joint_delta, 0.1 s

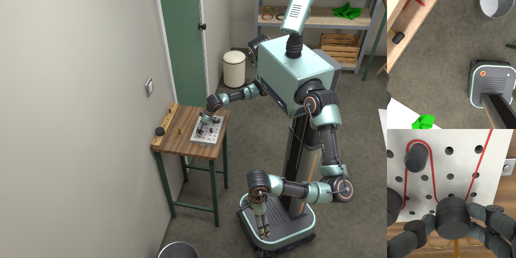R joints -20 13 117 -3 -78 -49, 393 -331 67, 35 -22 -91, 57 82 2, 30, tips 0 -24 145, 12 24 146, -12 23 146. L joints 13 51 110 57 -115 108, 433 424 271, 0 0 -100, 0 -100 0, 126, tips 0 75 145, 12 -74 147, -12 -74 147. Torso joints 886. Base. Camera 765 957 1376, -18 -69 -70, -94 34 -9

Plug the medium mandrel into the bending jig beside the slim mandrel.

R501500498502499500485t500512496i500491497m500491497 L500501500501501500500 B500500500
